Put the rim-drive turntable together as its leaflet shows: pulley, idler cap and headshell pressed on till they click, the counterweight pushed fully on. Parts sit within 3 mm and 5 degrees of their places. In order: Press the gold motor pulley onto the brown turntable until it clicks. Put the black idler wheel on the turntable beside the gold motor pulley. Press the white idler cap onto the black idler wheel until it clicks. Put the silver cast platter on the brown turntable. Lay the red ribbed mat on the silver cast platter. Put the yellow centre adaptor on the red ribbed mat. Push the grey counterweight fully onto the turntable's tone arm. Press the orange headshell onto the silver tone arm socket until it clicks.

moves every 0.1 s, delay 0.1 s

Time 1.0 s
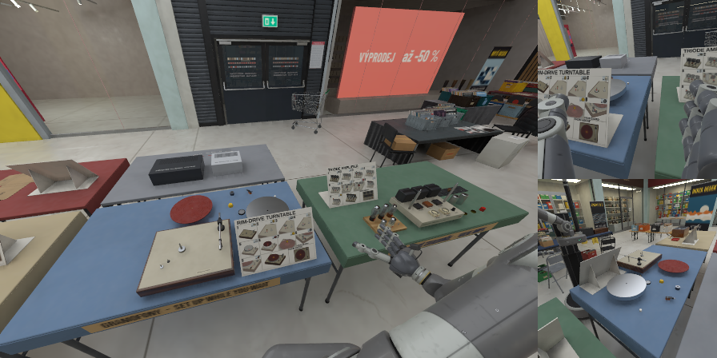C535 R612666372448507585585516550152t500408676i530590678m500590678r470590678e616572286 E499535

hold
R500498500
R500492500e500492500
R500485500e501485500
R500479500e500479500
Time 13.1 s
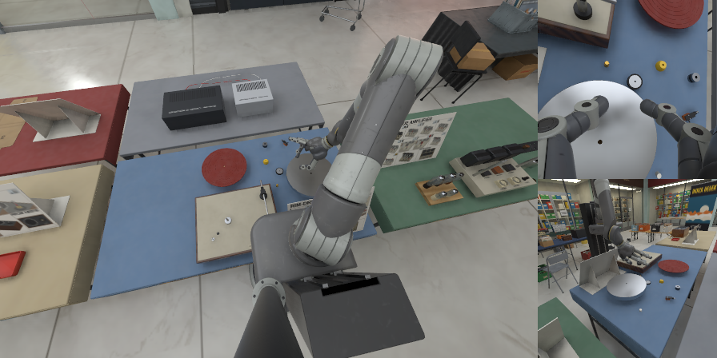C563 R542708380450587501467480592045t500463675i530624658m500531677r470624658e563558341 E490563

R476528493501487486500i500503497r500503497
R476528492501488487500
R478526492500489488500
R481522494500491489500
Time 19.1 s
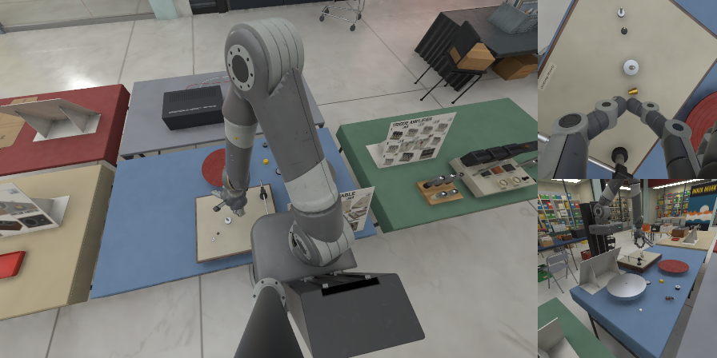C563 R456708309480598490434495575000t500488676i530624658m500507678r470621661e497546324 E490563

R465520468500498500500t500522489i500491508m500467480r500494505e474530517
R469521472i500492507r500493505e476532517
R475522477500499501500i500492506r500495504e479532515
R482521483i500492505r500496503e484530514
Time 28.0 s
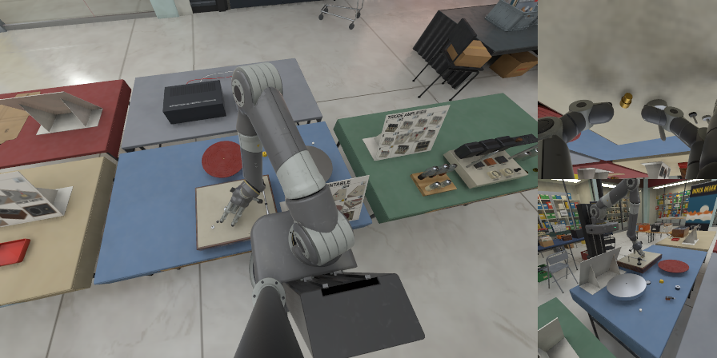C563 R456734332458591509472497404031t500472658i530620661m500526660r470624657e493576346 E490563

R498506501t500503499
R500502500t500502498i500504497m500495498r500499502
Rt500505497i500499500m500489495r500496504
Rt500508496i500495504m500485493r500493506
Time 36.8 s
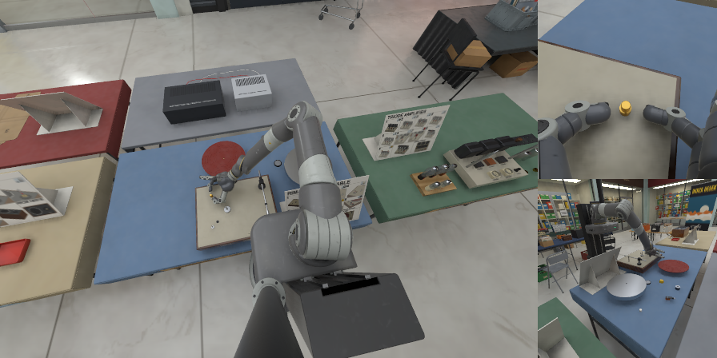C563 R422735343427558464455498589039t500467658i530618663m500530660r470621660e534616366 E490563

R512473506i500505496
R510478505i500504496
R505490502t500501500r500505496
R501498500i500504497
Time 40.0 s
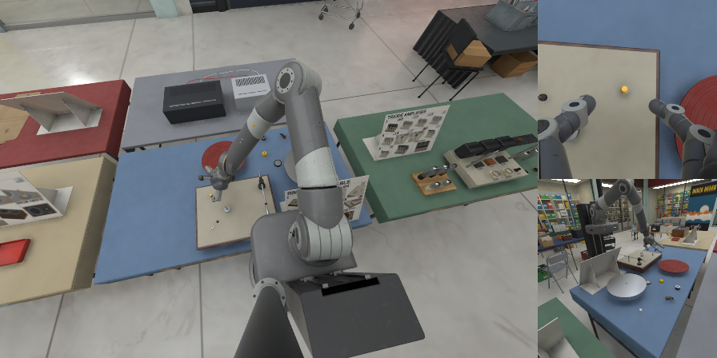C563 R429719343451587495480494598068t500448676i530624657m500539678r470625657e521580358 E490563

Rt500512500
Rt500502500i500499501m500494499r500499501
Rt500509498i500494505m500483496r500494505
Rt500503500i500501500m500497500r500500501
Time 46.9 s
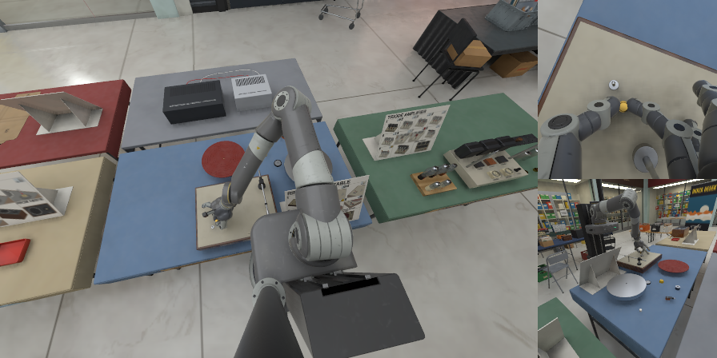C563 R434732307454587483452493588007t500479675i530594677m500508678r470593677e520603364 E490563

R500505500t500512496m500481491
R500506500t500514494m500477488
Rt500516493m500474486
R500504500t500518493m500471484
R500503500t500520492m500468482
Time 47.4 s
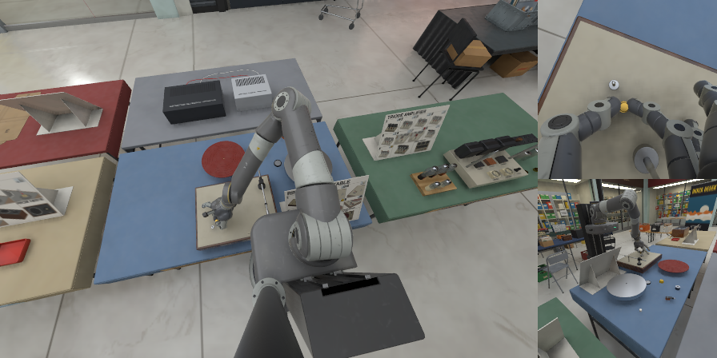C563 R433732307454587482452493588006t500480674i530594676m500508677r470595676e520603364 E490563

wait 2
Rt500510496m500483492
Rt500499500m500499500
Rt500498500m500501500
Rt500497500m500502500
Rt500497500m500503500
Rt500492501i500509496m500511500r500509496
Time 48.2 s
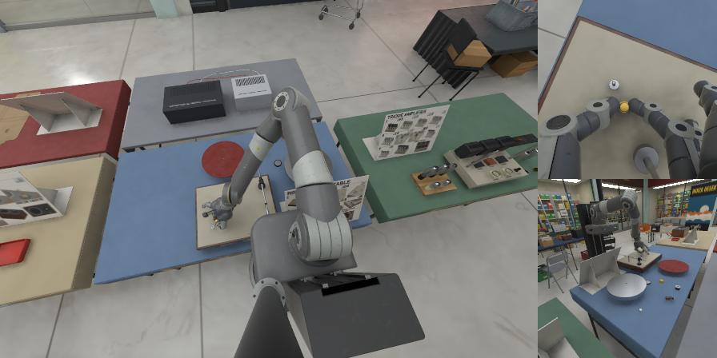C563 R434733306454587483452493588012t500477675i530594676m500512678r470595676e520604364 E490563

Rt500490501i500516491m500515500r500516491
Rt500489501i500517491m500512500r500519489
Rt500490501i500516490m500505500r500517489
Rt500491501i500513491r500515489
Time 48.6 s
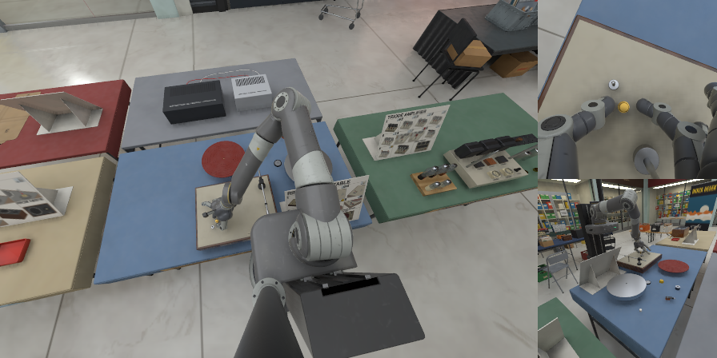C563 R434733307454587483452493588033t500469675i530611667m500525678r470612667e520603364 E490563

Ri500511491
R501501500r500505495
Rt500495502r500503497
Rt500496502i500502498
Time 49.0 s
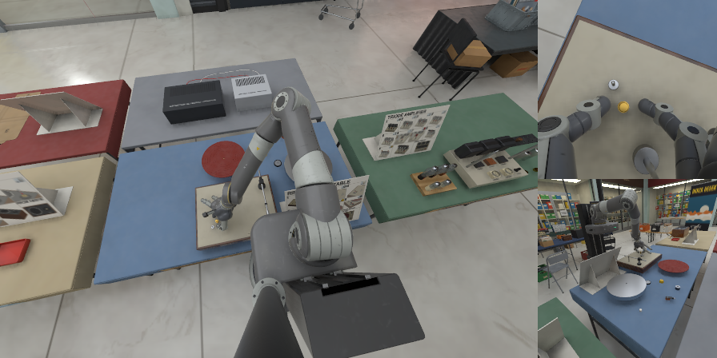C563 R434733307454587482452493588037t500465675i530623658m500525678r470623659e520603364 E490563

Rt500497502
hold
Rt500498501
hold
Rt500498501
Rt500499501
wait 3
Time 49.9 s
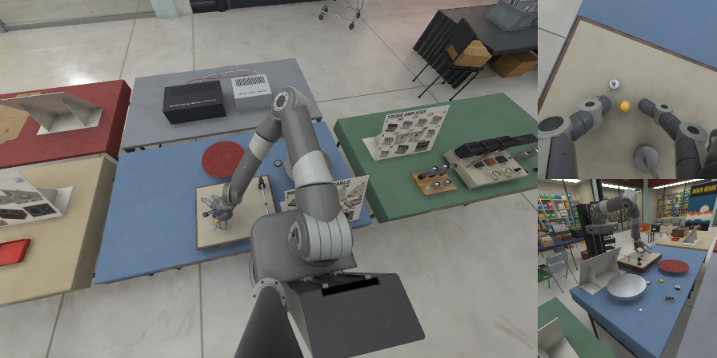C563 R434733306455587482452493588036t500466676i530624657m500525678r470624657e520603364 E490563

Rt500499500
hold
hold
Rt500499500
hold
hold
hold
Rt500500501
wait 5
Rt500500499
hold
hold
hold
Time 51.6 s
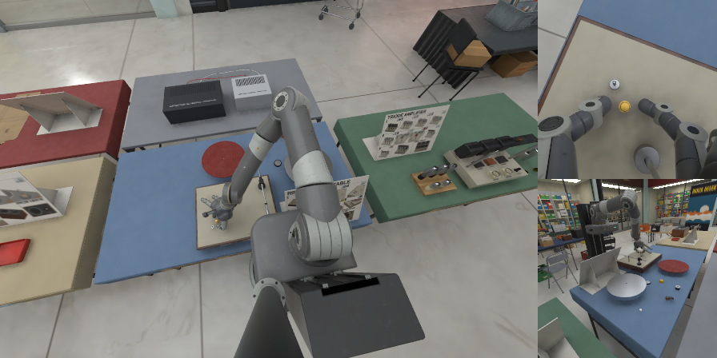C563 R434733306455587482452493588035t500466675i530624657m500525678r470624657e520603364 E490563

hold
Rt500501501
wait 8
R500498501
R502491502
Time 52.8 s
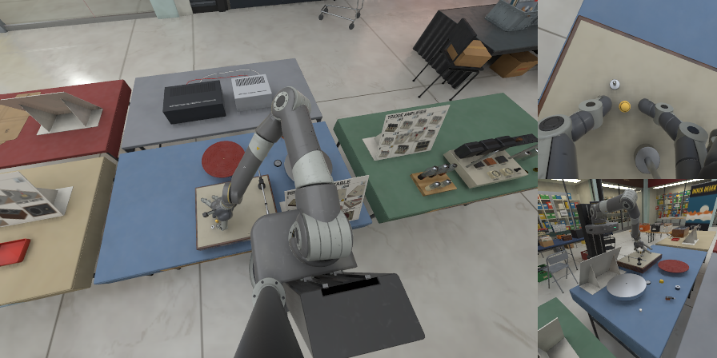C563 R434732307455587482452493588035t500467676i530624657m500525678r470624657e520603364 E490563

R504482502t500501500
R506476502t500503500e507474496
R505480501t500505500e507477497
R502490501t500505500e503489498
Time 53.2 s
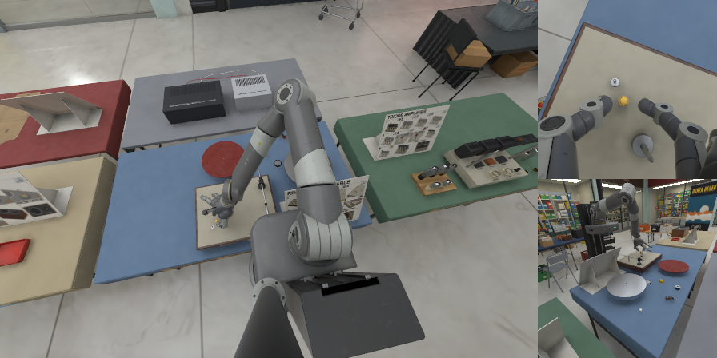C563 R436724307454587483452492588032t500470676i530624657m500525678r470624657e522594362 E490563

hold
hold
hold
Rt500497501m500503501
Rt500483505m500518505
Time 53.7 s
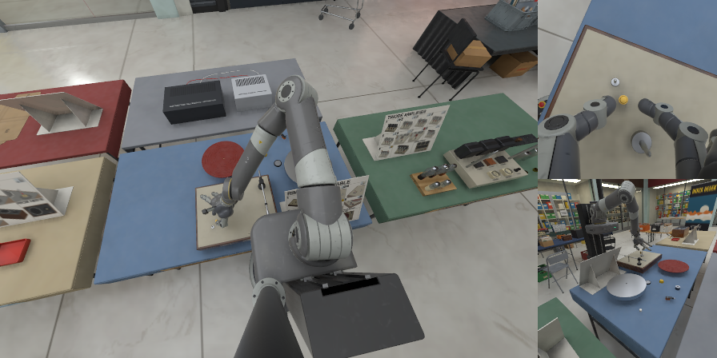C563 R436724307454587483452492588030t500472676i530624657m500525678r470624657e522593362 E490563

Rt500457506m500541505
Rt500444500m500556500
Rt500451495m500543496
Rm500528494
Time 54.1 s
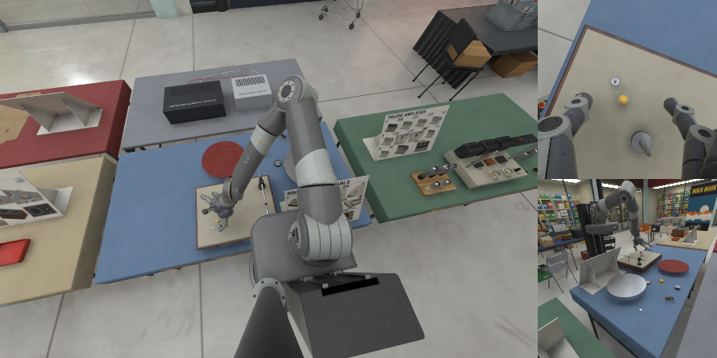C563 R436724307454587483452492588133t500422681i530624657m500579682r470624657e523593362 E490563

hold
Rt500493497
hold
R501499501500497500500t500506499m500492500
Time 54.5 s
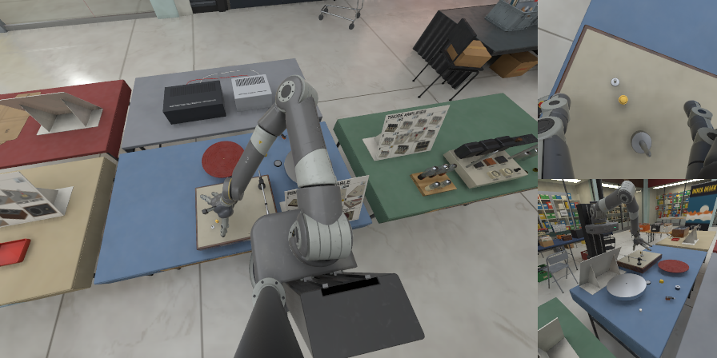C563 R436724307454587483452492588152t500409676i530624657m500590678r470624657e523593362 E490563

R501496502501493500500t500511500m500488500
R502494506502489500500t500512500m500489500
R504492511502485500500t500510499m500490499
R506490517502483499500t500507499m500490499
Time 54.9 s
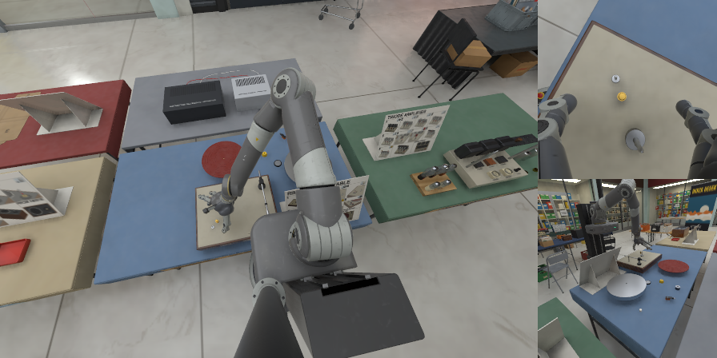C563 R437721310457588478439490578132t500421676i530624657m500576679r470624657e517581357 E490563

R508488523502482499500t500506499m500490499
R510487527502482499500t500506500m500488500
R512487532502482499500t500507500m500487500
R515486536502482499500t500508500m500487500
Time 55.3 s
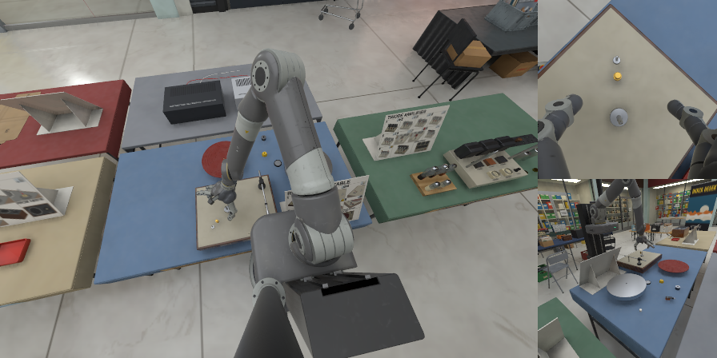C563 R442716322465589470420488559110t500428676i530624657m500562678r470625657e505564344 E490563

R518486539502482499500t500509500m500488500
R521487542502482499500t500509500m500488498
R523488543502482499500t500509500m500488493
R525488544502482499500t500509500m500488488
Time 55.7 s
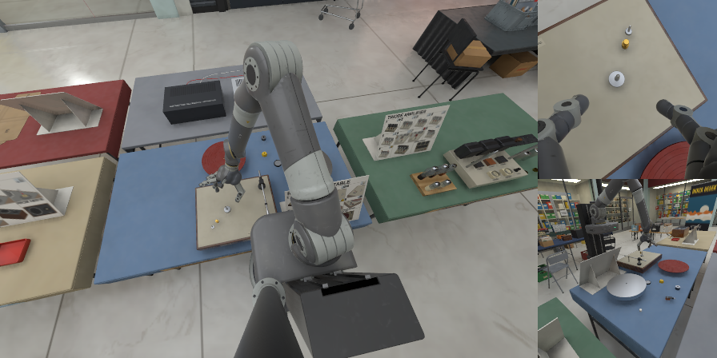C563 R451710339475590465407487534085t500438676i530625657m500546675r470625657e504558340 E490563

R527489544502482498500t500510500m500494493
R528490543502483498500t500510500m500496493
R529492542502483499500t500509498m500497495e506504505
R531493542502483499500t500512490
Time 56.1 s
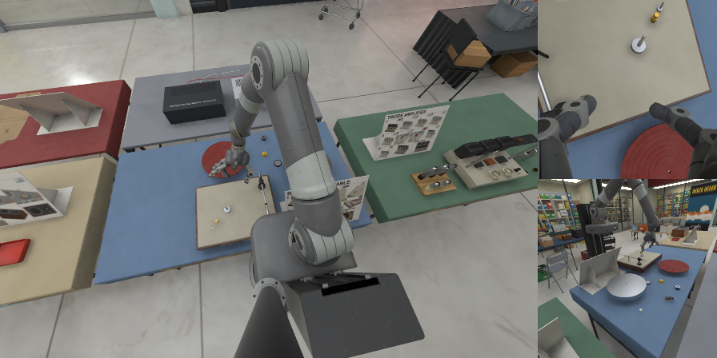C563 R463705358485592463401487507065t500449676i530624657m500537665r470625657e508559342 E490563

R531493541502483499500t500512486
R532495540503484499500t500510492i500500501m500497499
R534497539503484499500t500507501i500496504m500489496r500495504
R535499537502483499500t500499501i500500501m500501500r500501500
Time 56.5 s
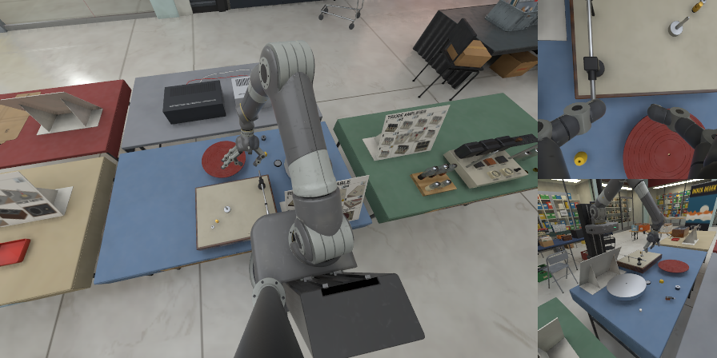C563 R478702376495593464403488481047t500462665i530624657m500532662r470624658e512562346 E490563

R535502537502482499500t500500495m500503500r500501499
R535505535502482499500t500499494
R535508532503482499500
R535512529503482499500t500499499
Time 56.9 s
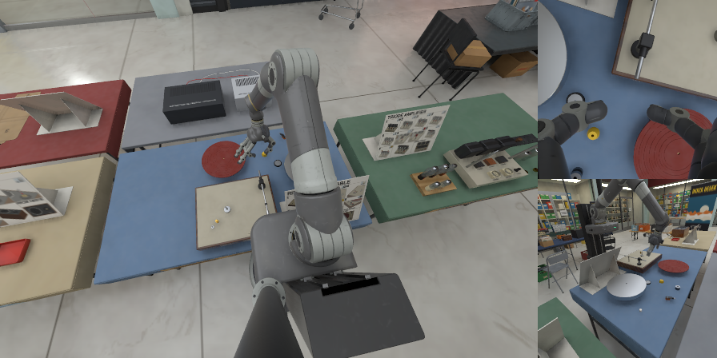C563 R494704392506594467412489455050t500462661i530623658m500535662r470624657e517569351 E490563

R533515526503482499500i500502498
R530520523503482499500
R527525519503483499500
R524531516503483499500
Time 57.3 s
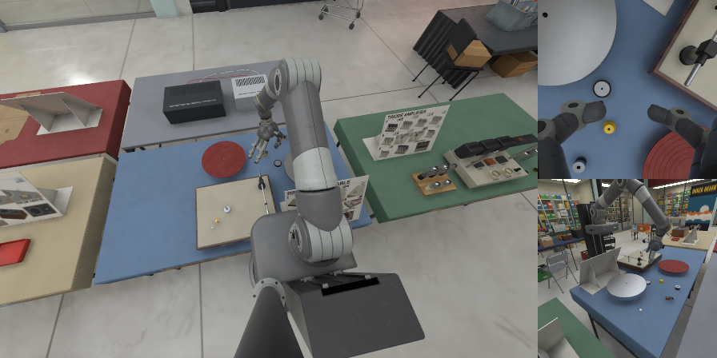C563 R508713402515595473427492432051t500462661i530623659m500535662r470624657e520577356 E490563

R521536513503482500500
R516540509503483500500e496523508
R510541506503485499500e493524507
R504536502503488499500e494522506
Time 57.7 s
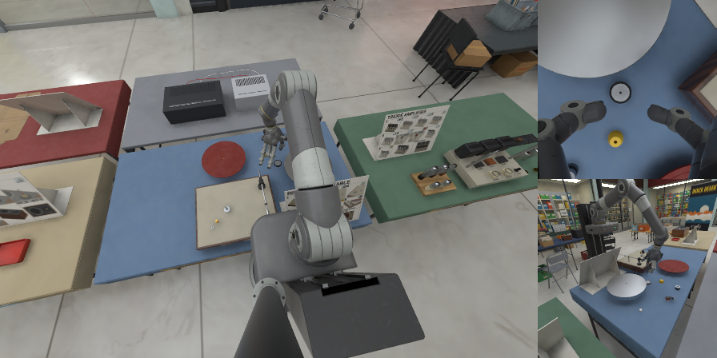C563 R515730407522596480447494415051t500462661i530623659m500535662r470624657e520588360 E490563

R502528500503491500500e496516504
R501517500502494500500e497508501
R500507500e498504501
Re499500500
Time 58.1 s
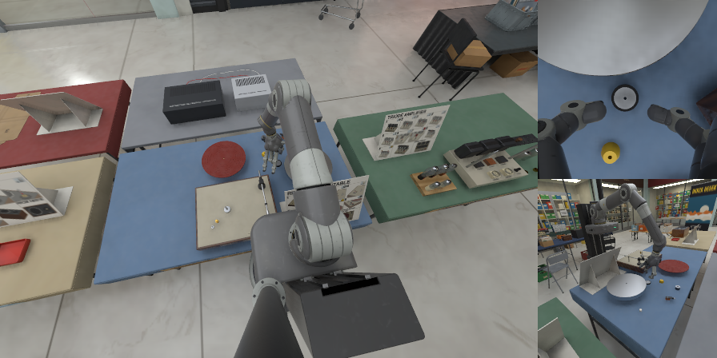C563 R516739408524596484455496411051t500462661i530623659m500535662r470624657e518594362 E490563

hold
hold
R500514499
R500528499500500501500
R500533499
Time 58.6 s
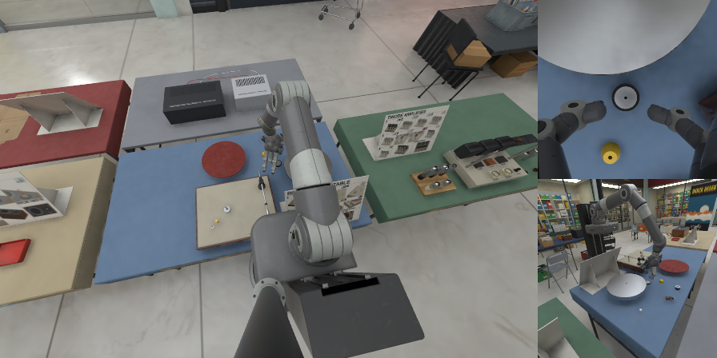C563 R516743407523596484455497411051t500462661i530623659m500535662r470625657e518599363 E490563

R501528500
R500521499501500500500
R500514500
R500507501
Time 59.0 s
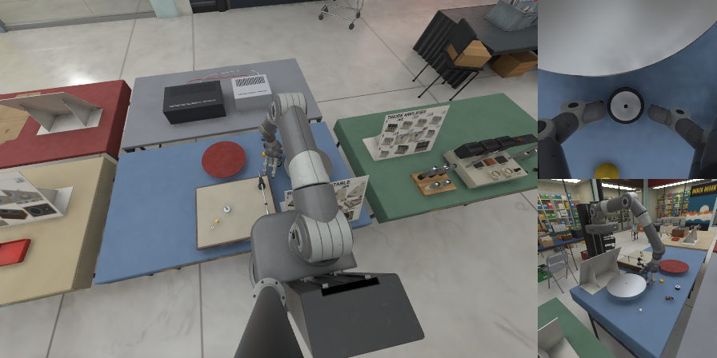C563 R516754407523596485455496411051t500462661i530623659m500535662r470624657e518607364 E490563

hold
hold
hold
Rt500505497i500502498m500496498
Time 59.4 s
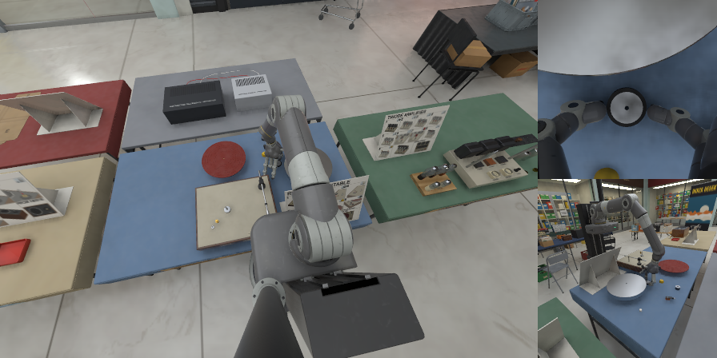C563 R516755407523596485455497411051t500462661i530623659m500535662r470625657e518608364 E490563

Rm500495498
Rt500505498
Rm500495500
Rt500497502m500499500
Rt500499501i500502498m500496499r500499501
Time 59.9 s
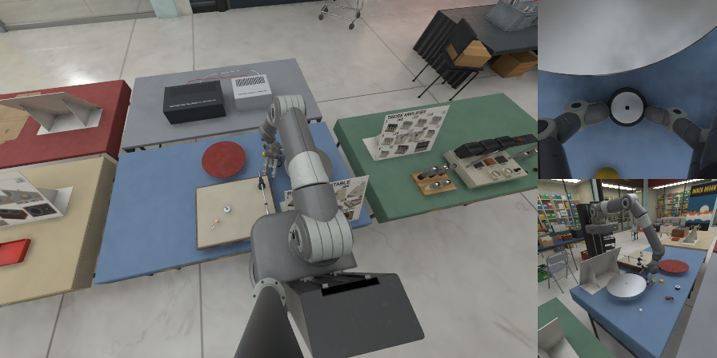C563 R516755407523596485455497411043t500465659i530622659m500531661r470625657e518607364 E490563

Rt500501500i500498501m500494497r500494505
Rt500504499i500494505m500492497r500493506
Ri500492506r500492506
Rt500504497i500494505r500492506
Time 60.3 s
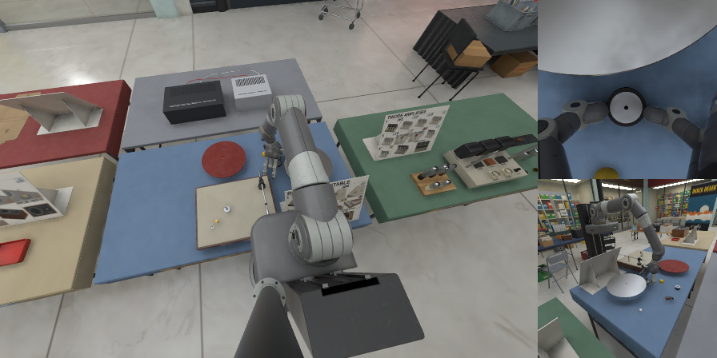C563 R516755407523596485455497411043t500464659i530614666m500530660r470618662e518607364 E490563

R500500500i500496503r500492506
R500497500i500498501r500492505
R500492500r500492505
R500484500i500499501r500492505
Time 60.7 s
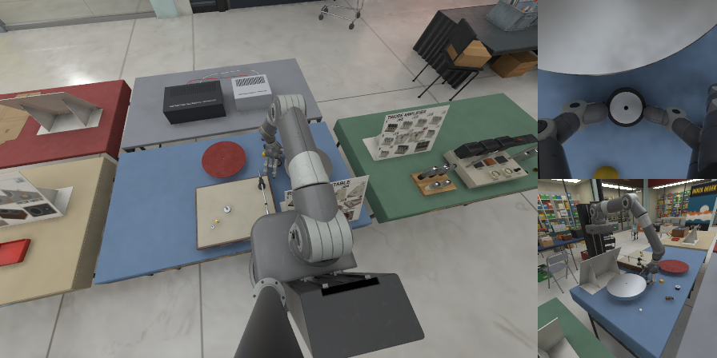C563 R516753407523596485455497411043t500464658i530608670m500530660r470609668e518606364 E490563

R500478500i500496502r500492505
R500475500r500492505
R500478500r500492504
R500487500i500495502r500492504
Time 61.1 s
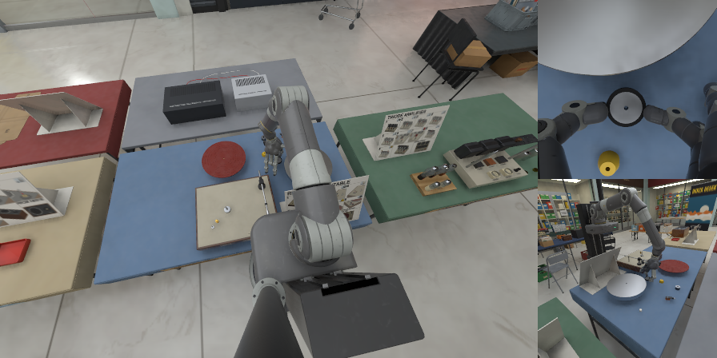C563 R516743407523596485455497411043t500464658i530604672m500530660r470600674e519597362 E490563

Ri500495503
Ri500494503
hold
R500498500500501500500
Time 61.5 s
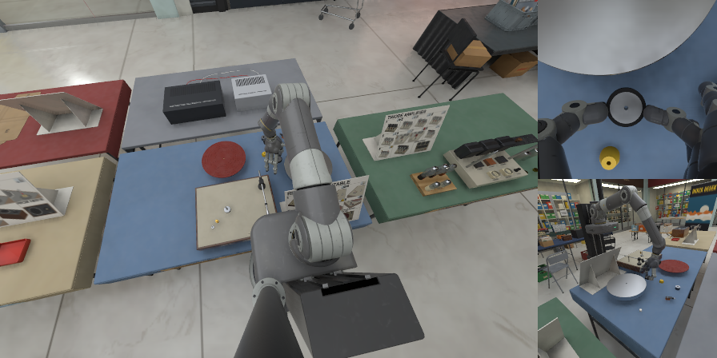C563 R516743407523596485455497411043t500464658i530598675m500530660r470595676e519596362 E490563

R500487499500504500500i500497501
R499475498500508500500
R496462495500512500500
R493455491499516500500
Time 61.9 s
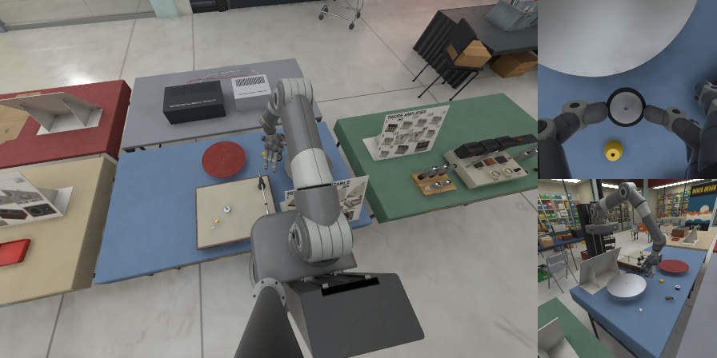C563 R515732406521596483445497417043t500464658i530595676m500530660r470595676e520588360 E490563

R489455486499518500500
R486460481499518500500
R482466477499518500500e494470484
R480471473499518500500
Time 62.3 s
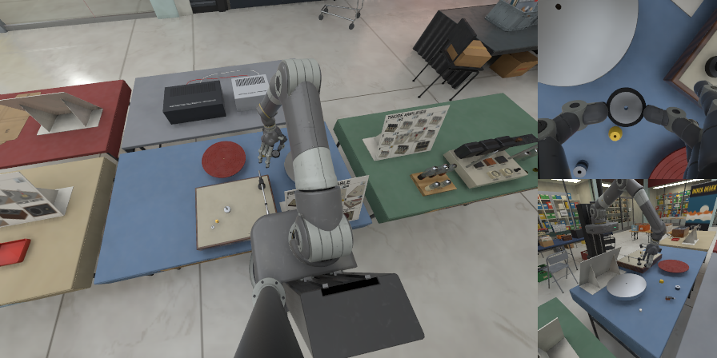C563 R509714398515596478424497435043t500464658i530595676m500530660r470595676e519572354 E490563

R477476469499518500500
R474480467499519500500
R472485464498518500500
R470489462498518500500
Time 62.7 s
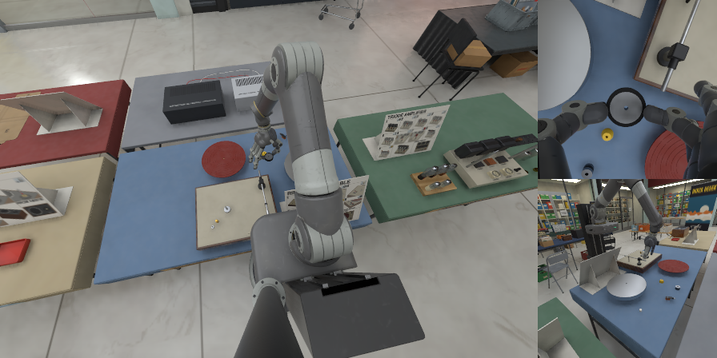C563 R498705384508596474409497458043t500464658i530595676m500530660r470595676e516561346 E490563

R469492460499518500500
R469495459499517500500
R469497459499516501500
R469500459499516501500
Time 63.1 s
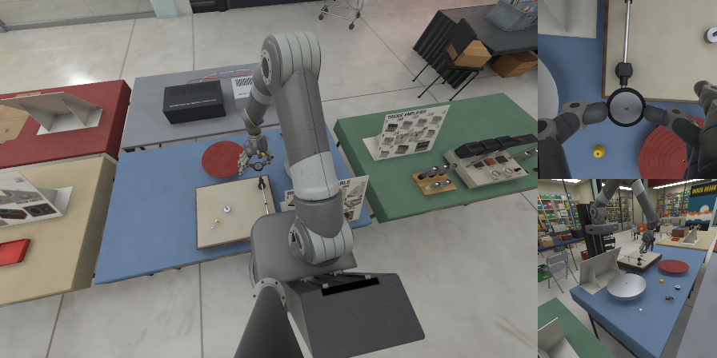C563 R484703366501596472401497484043t500464658i530595676m500530660r470595676e511554339 E490563

R469502459499517500500
R469503458500516500500
R469505458500516501500e483494487
R469507459499516501500
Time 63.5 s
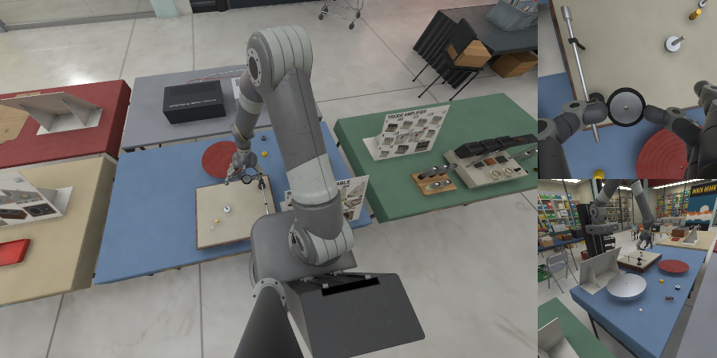C563 R470705347494596473401497510043t500464658i530595676m500530660r470595676e504550333 E490563

R469508460499516500500
R469509460500517500500
R470511460500518501500
R471512460500517501500
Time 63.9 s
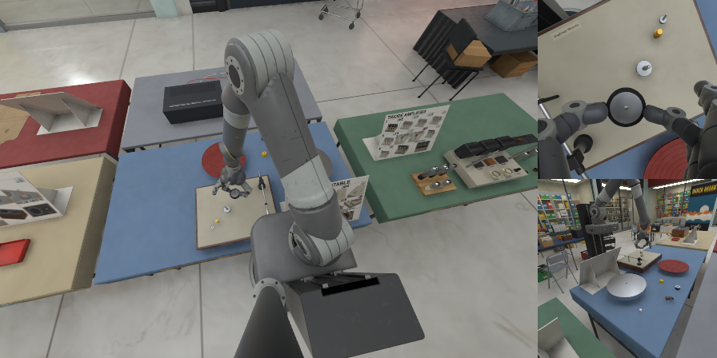C563 R456709329487596474407497535043t500464658i530595676m500530660r470595676e496551328 E490563

R472513463500517501500
R474514465500518501500
R477515468500518501500
R479516471500518501500
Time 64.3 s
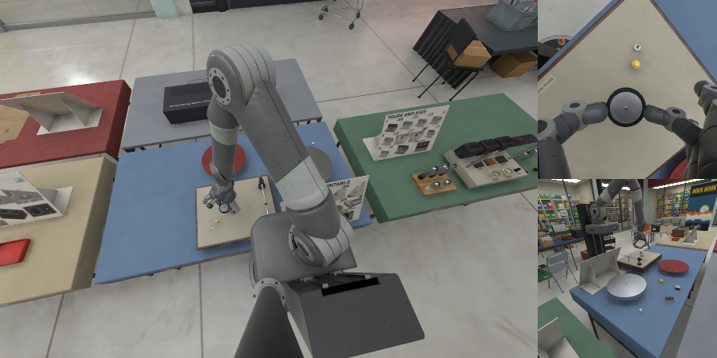C563 R444715314481596479420497560043t500464658i530595676m500530660r470595676e488555327 E490563

R482516475500518501500
R485517479500517501500
R489516485500516501500
R492514490500514501500
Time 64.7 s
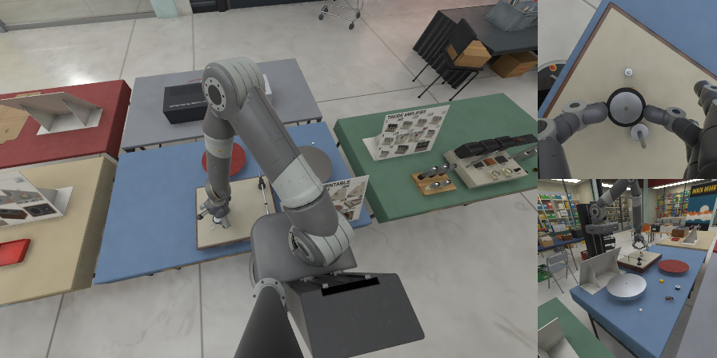C563 R437723304476596485438497579043t500464658i530595676m500530660r470595676e484564333 E490563

R495511494500511501500
R497509496499508501500
R499506498499506500500
R500504500500504500500
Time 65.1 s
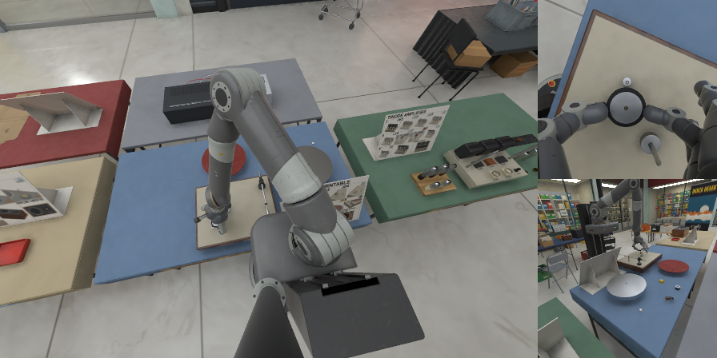C563 R436727302474596488450498587043t500464658i530595676m500530660r470595676e485571338 E490563

R500503499
R500501500500501501500
R500500501
hold
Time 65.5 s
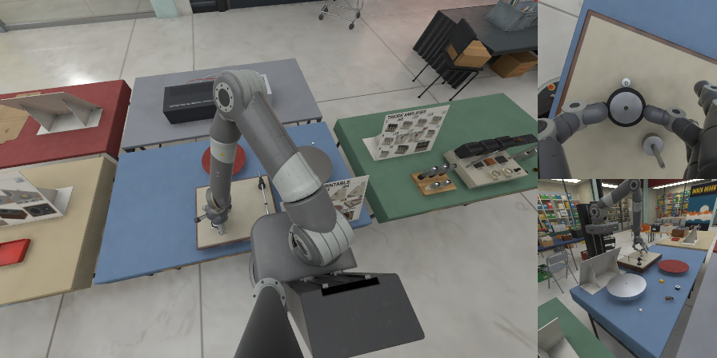C563 R436728302473596488452497588043t500464658i530595676m500530660r470595676e486573340 E490563

hold
hold
R494501496
R489502493e488502492
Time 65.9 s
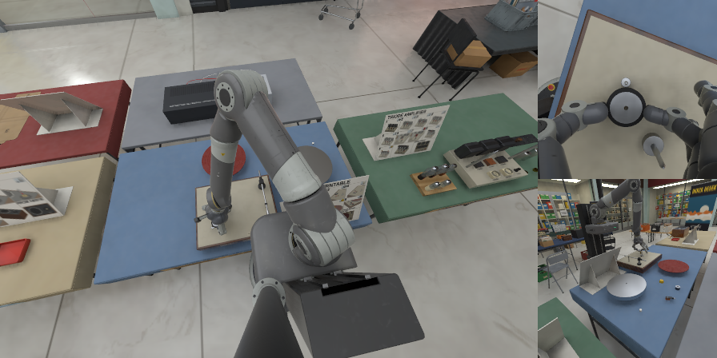C563 R434728302473595488452497588043t500464658i530595676m500530660r470595676e485573339 E490563

R486502492e486502491
R487502492500500499500e487502491
R491502495e490502493
R495501497
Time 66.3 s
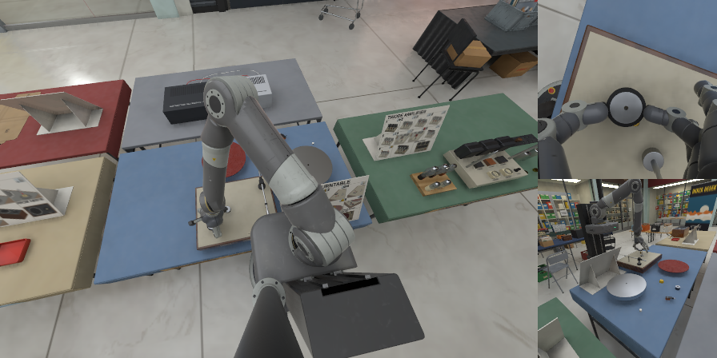C563 R429729299474596488452498588043t500464658i530595676m500530660r470595676e479574336 E490563

R498501499
R499502499
R500503500
R500504500
